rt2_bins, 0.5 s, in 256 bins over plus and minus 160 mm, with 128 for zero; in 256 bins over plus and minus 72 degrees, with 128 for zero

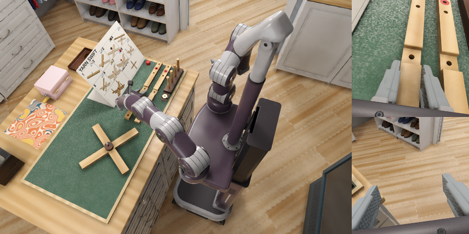R 154 -511 152, 63 -60 -50, -66 -75 7, 94. L 532 -191 33, 0 -81 -59, -100 1 -1, 32. Base. Camera -36 528 1214, 22 -46 -86, -92 -39 -3

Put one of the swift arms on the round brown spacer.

0 128 128 128 128 128 128 0 128 128 157 128 128 128 197 128 128 128
